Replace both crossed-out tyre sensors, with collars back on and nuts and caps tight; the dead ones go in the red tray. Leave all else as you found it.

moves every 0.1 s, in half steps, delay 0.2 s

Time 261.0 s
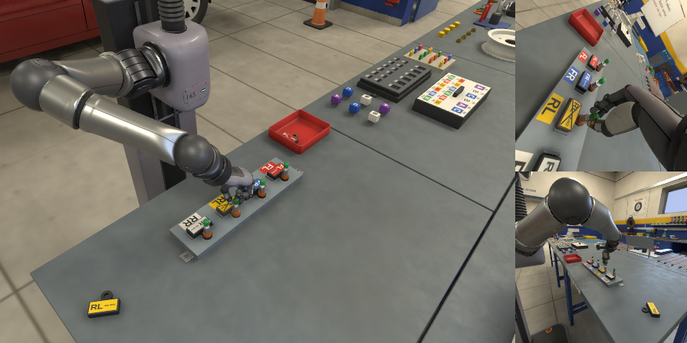C542 R494654388499600499576502564006t513527604i520546605m505547605r491534555e410589389

R502498504501368498500t500508498i499495498m500495498
R502498504501368498500r500500498
R501498503502368501500r500500498
R501498503502368501500i499497499r500500498
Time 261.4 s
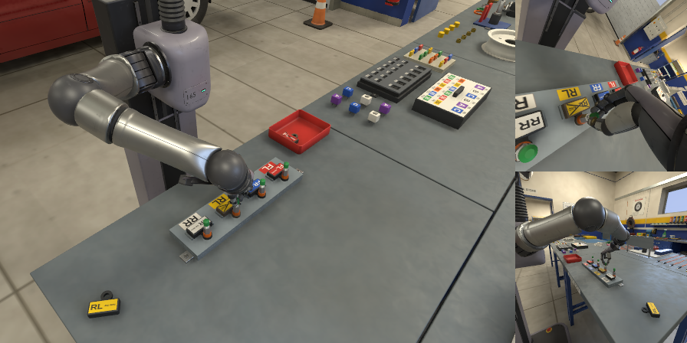C542 R494654388500600500497500600005t513528604i520545605m505546605r491534552e428591387

R501498503500368500500
R501498503500370500500r500501498
R499498502499370502500
R501498503499370502500e545464531
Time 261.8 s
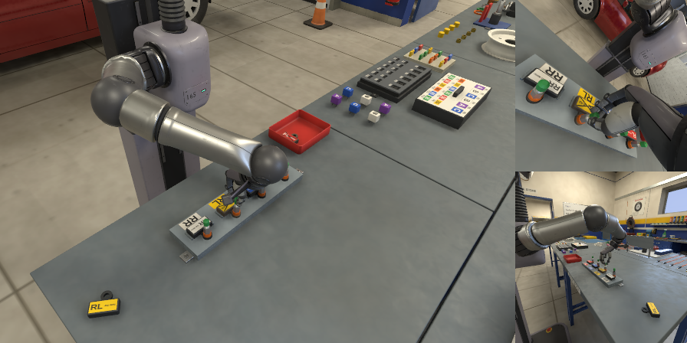C542 R494654388500600500427500568005t513528604i520546605m505546605r491534549e443591389

R501498503500370500500t499508498r500501498e533444537
R501498503500370500500
R499498502500370500500
R499500502500368500500
